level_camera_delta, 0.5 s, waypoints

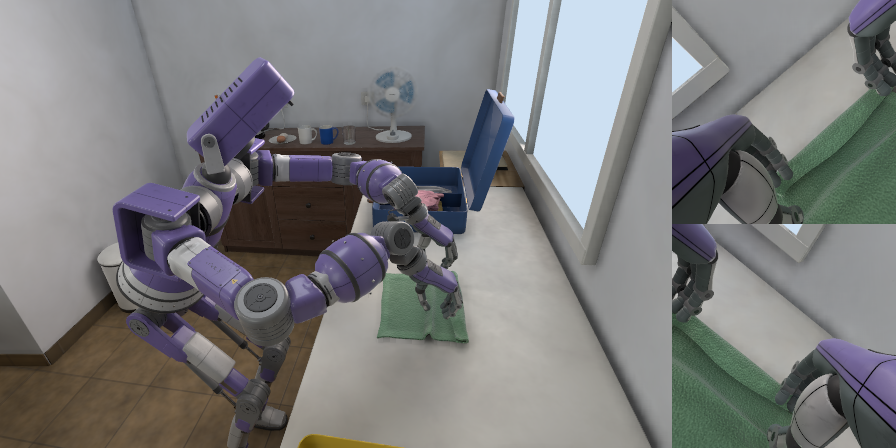R 183 619 682, -3 100 1, 100 3 -8, 22, tips 15 30 123, 21 67 125, 4 68 125, -13 67 122. L 218 620 845, -3 100 1, -94 -3 35, 28, tips 15 -25 124, 21 -68 125, 4 -69 125, -12 -69 122. Base. Camera 690, -4 49 87, 100 7 0

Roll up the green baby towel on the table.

R439500514499500497495t500501501i500497499m500498500r500500500 L439500514500500497492t500495500i500504500m500503500r500502500
